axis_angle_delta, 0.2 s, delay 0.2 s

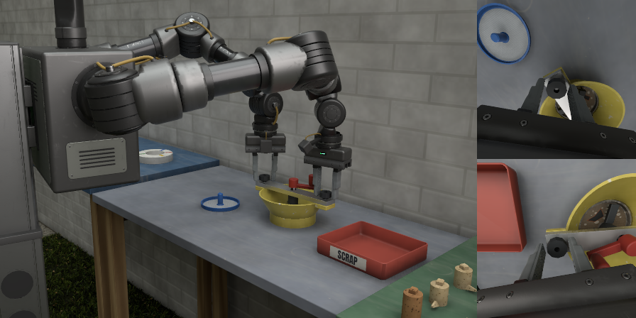R 618 -184 104, 0 0 -100, -39 92 0, 39. L 563 23 104, 0 0 -100, 87 -49 0, 40. Base. Camera -201 -1177 508, 48 84 -24, 87 -49 0

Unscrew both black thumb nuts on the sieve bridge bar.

right position: 0.0 0.0 0.0; rotation: 0.00 0.00 -1.00 24.9
left position: 0.0 0.0 0.0; rotation: 0.00 0.00 -1.00 24.8
